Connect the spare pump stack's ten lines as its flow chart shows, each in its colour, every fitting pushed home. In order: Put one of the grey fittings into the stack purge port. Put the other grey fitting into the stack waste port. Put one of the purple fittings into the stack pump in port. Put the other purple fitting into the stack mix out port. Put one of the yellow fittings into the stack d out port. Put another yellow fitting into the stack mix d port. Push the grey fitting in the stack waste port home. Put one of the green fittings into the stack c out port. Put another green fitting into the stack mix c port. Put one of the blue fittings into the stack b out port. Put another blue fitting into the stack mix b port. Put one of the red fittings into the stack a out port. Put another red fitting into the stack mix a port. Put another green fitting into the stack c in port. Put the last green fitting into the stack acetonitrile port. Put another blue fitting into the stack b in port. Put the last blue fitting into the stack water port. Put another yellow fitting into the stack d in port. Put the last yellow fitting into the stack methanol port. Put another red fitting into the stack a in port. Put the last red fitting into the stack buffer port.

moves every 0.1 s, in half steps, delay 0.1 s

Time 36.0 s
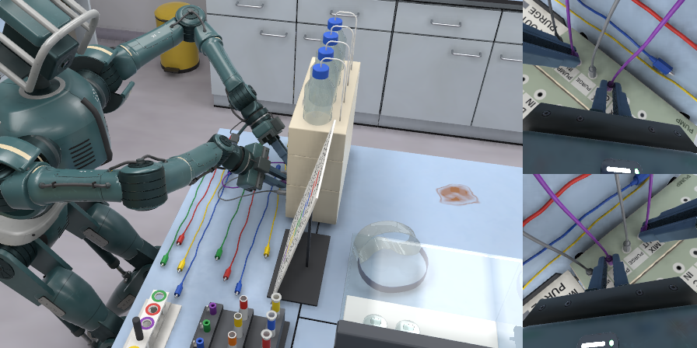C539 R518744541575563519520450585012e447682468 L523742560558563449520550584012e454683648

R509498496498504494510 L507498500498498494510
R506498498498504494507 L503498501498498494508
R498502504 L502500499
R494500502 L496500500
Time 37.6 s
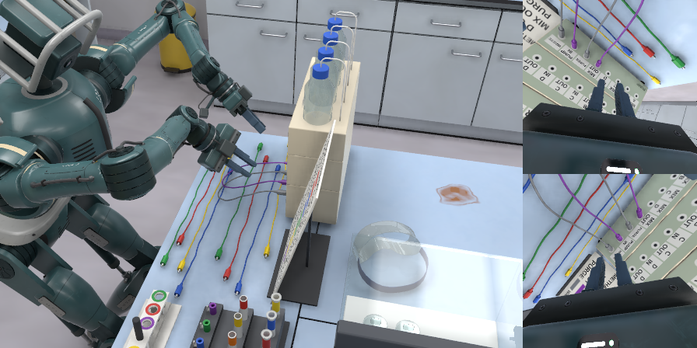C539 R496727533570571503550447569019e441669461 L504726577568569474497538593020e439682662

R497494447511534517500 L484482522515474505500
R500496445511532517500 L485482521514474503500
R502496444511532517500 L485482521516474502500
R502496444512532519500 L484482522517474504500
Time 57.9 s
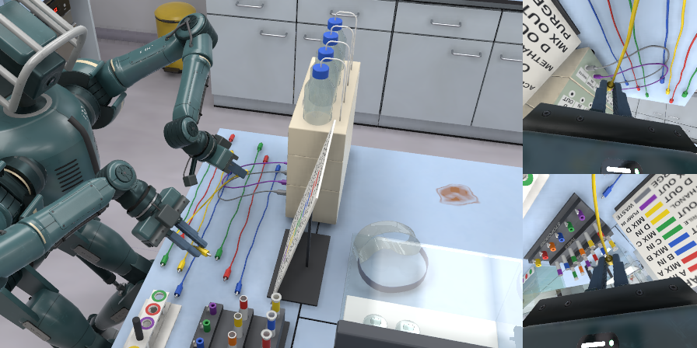C539 R473712453569571484552467579012e392666400 L491728532558577527437521575012e464662589

B500527499
B500528499
B500526499
B500520500
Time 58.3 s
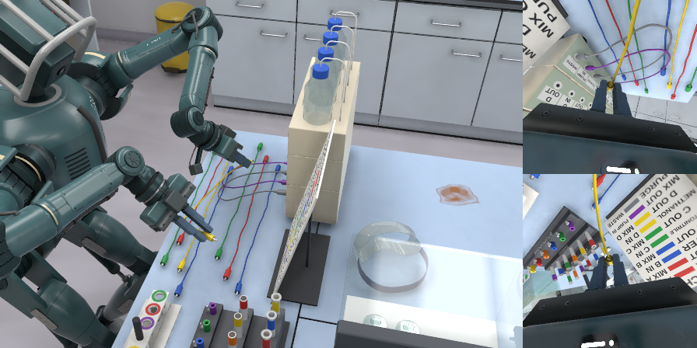C539 R475712464569571483552468579012e395666411 L493728543558577527437521575012e467662600

B500512500
hold
hold
B500500500
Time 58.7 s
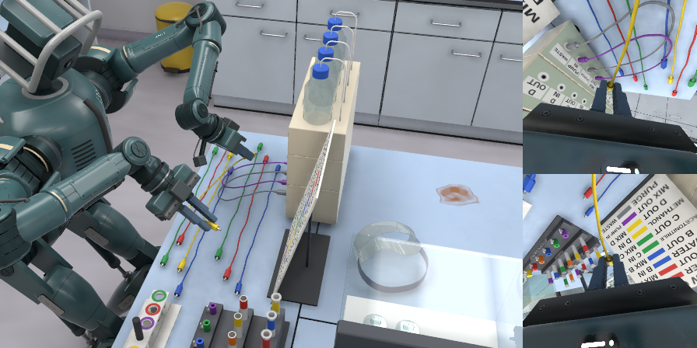C539 R477712470569571483553468579012e396666417 L495728550558577527437521575012e468662606

hold
R502500511 L503500508499504498500
R506498525502496499500 L505500516496510498500
R510496546503494498500 L511500531493516497500
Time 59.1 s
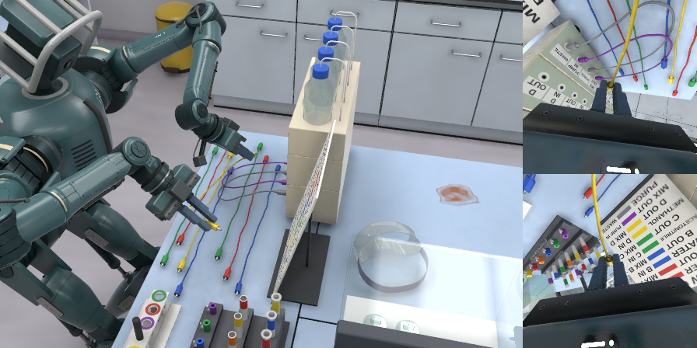C539 R477712470569571483553468579012e397666418 L495728550559576526438522576012e468662607

R516494566505492497500 L513500546492522495500
R520494580504488495500 L516500554492528495500
R521494589506486494500e555476545 L517500560491532494500
R522494593507486496500 L517500563488534493500
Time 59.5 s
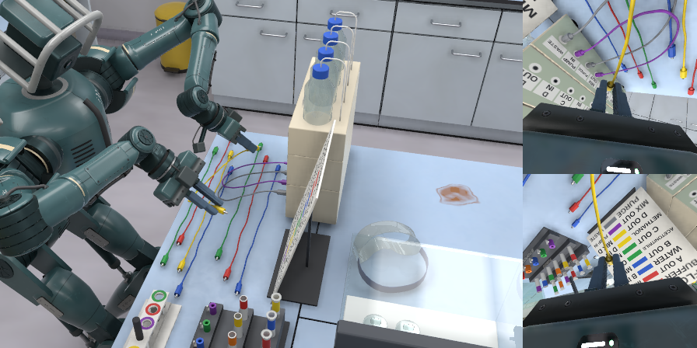C539 R480711484571569490547464581012e406663424 L498728559564576512452528583012e464664625

R520492594507488496500 L515500564488534493500
R522492593507488496500 L517500563490532492500
R522492593506486494500 L517500563491532494500
R524494589506486494500e545492555 L518502557491532494500
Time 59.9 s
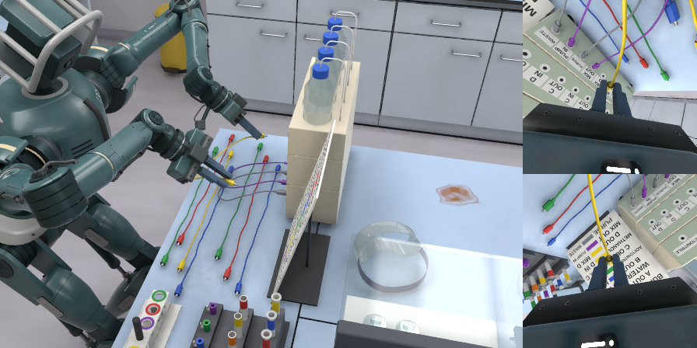C539 R485709504574567500537459583012e418659435 L502728573569572488477537590012e449675652

R527498583507488496500e541496552 L520506549490532495500
R536506567507488496500e537508543 L528510532491532494500
R546516549507488496500 L536518512491528494500
R553522530505490497500 L541524493494524494500
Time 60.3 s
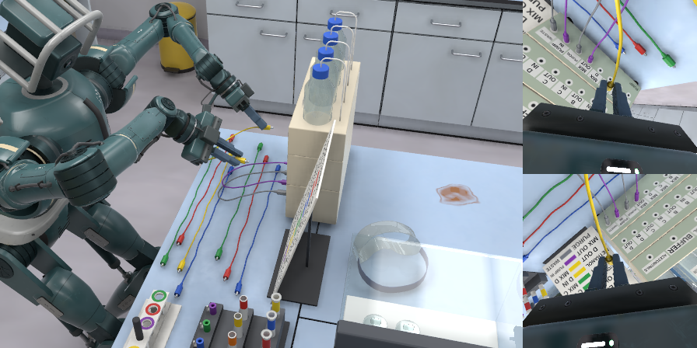C539 R491709522576564510528454584012e428658446 L507729583566567466501545589012e431688666

R553526516504492495500 L543526477494520494500
R548526507502494496500 L540526474495516496500
R537520502503496498500 L531520478496512498500
R523512502 L519512485499508498500
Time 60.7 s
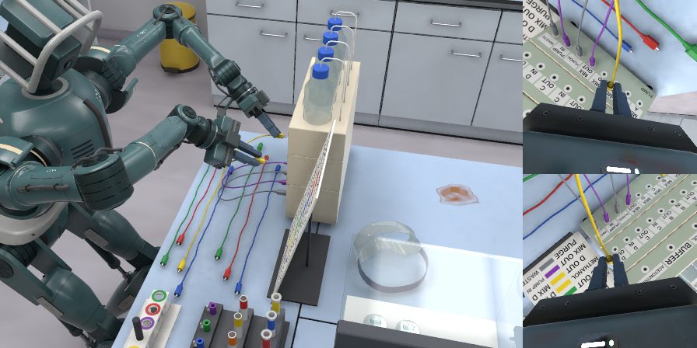C539 R503715527577562517521451584012e433665450 L516734580562562452516549586012e435688664

L507504496499504498500
L500500500
R500500500
hold
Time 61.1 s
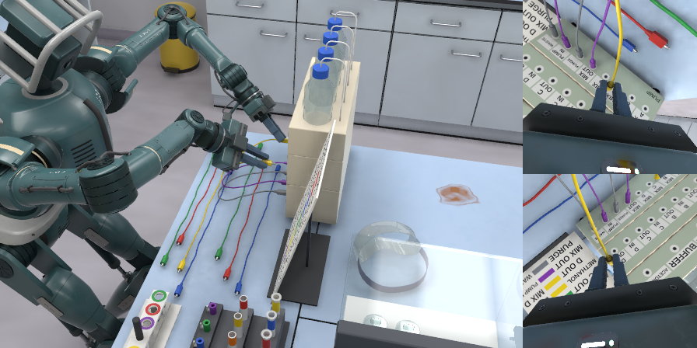C539 R506716527577561518520450584012e435666450 L518736578561561449520550584012e438687663

hold
hold
hold
R507508507 L506512487
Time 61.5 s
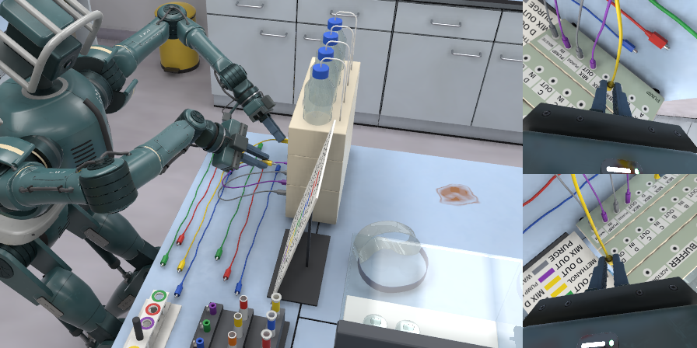C539 R506716527577561518520450584012e435666450 L518736578561561449520550584012e438687663

R515518516 L510522475501500502500
R522526519500498500500 L512528471
R522526519 L513526472
R519518514 L514518481
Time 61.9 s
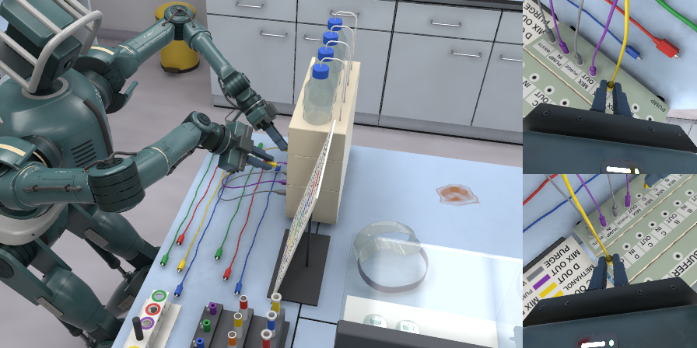C539 R509720531577561518520450584012e437669453 L520741573560562450520549585012e443687660

R517510508 L515508490
R513504501 L516502495
R512500497 L518498495
R514498496 L521498496
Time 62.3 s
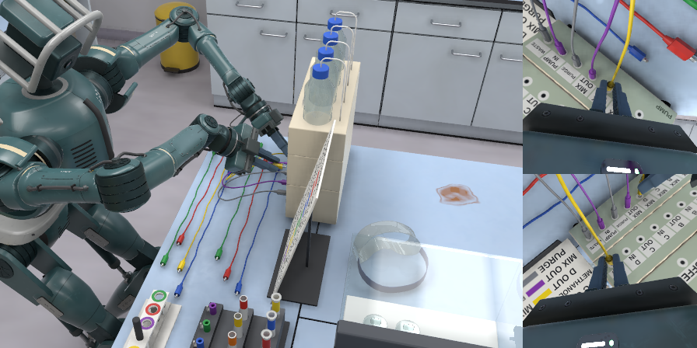C539 R513722532577561519520450584012e439671456 L524742570560562450520550585012e447687656

R518500495 L526498495
R521502496 L522498498
R522500493
R520498494 L518498498
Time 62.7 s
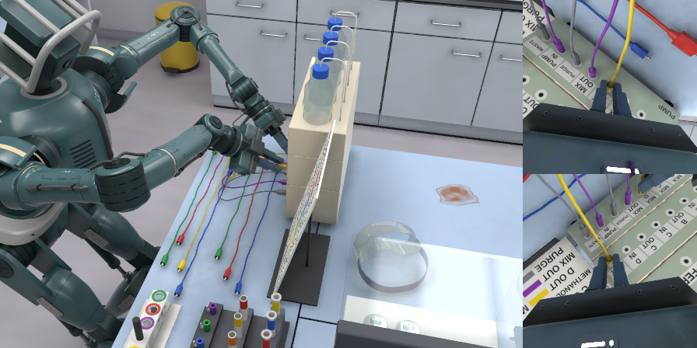C539 R515722532576562519520450584012e440672456 L525742570559563449520550585012e449686655

hold
hold
hold
R518498495 L521498496
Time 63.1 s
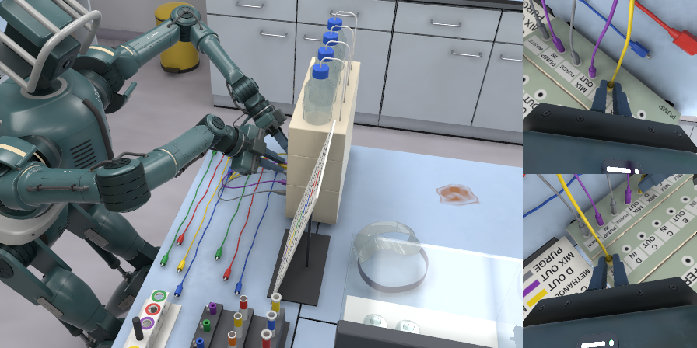C539 R516722531576562519520450584012e440672456 L525742570559563449520550585012e449686655

R525498494 L527498494
R528498492 L533498493
R531498492 L538496492
R532498491
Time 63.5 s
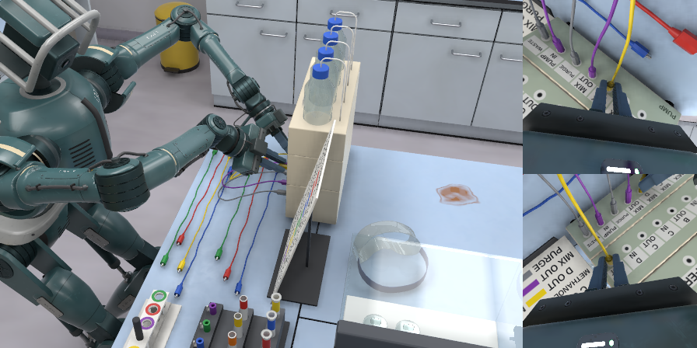C539 R516722531575563519520450585012e440672457 L526742570558564450519549585013e450685654

hold
L532496494
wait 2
R534496490
R537496491500504493510
R534496490500504493507
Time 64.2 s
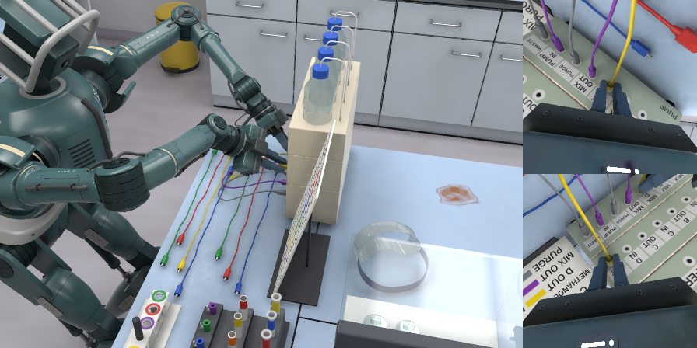C539 R516723531575563519520451585012e440672457 L526742570558564450519549585012e450685653

R519506497
hold
R517506496
R508498495
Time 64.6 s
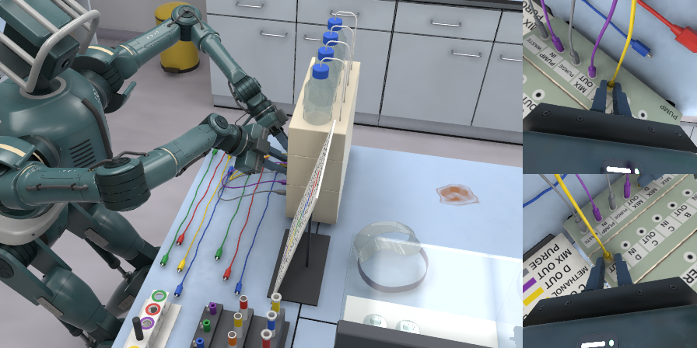C539 R518721531577562518520450584020e440672457 L526742570558564450519549585012e450685653

R499490491e490484492
R481482486 L532496494
R464484485503500498500
R458494479509500496500
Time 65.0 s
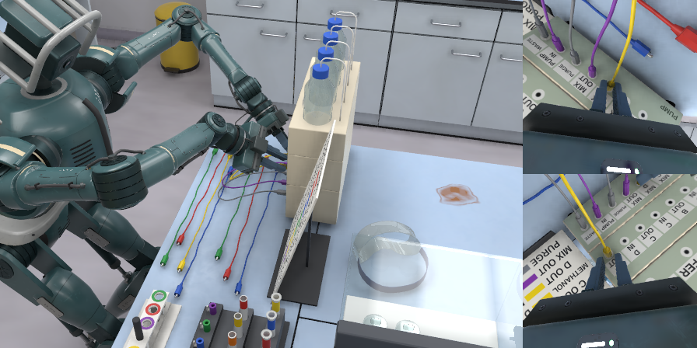C539 R516719529577561518520450584019e438669455 L526742570558564449519550585012e450685654

R458510475514500496500
R462532477518502495500
R472546482520502494500
R485556495520502494500
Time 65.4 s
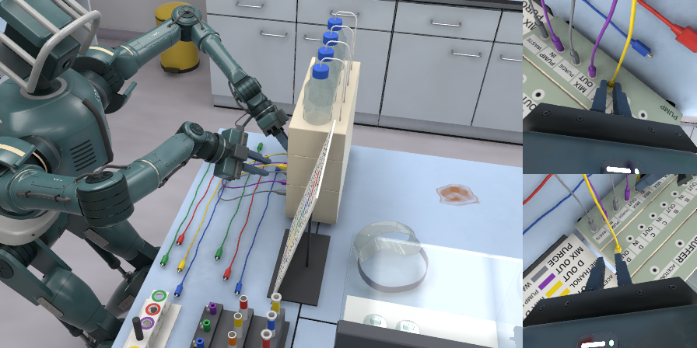C539 R506720525580556523518441579019e434673444 L526742570558564449519550585012e450685654

R497560507518500495500
R506558517512500497500
R511552521511500498500
R512542519509500499500
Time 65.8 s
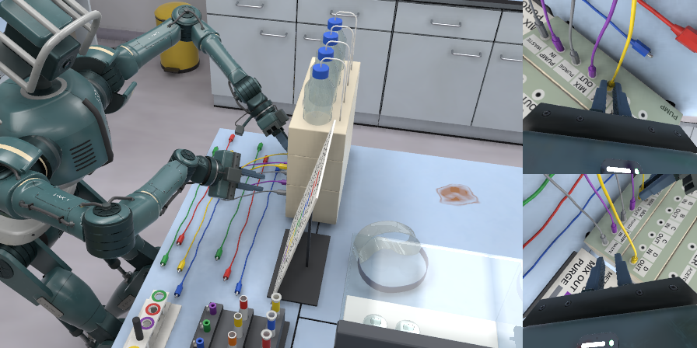C539 R503732526582549529516431570019e435686441 L526742570558564449519549585012e450685654

R510530512504500500500
R509516506502500499500
hold
R503504498
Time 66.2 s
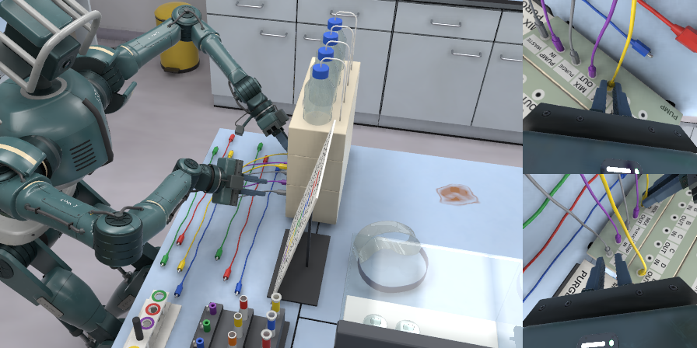C539 R505738529583547531515428568019e437693443 L526742570558564449519549585012e450685654

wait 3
R506504498
R509506496
hold
hold
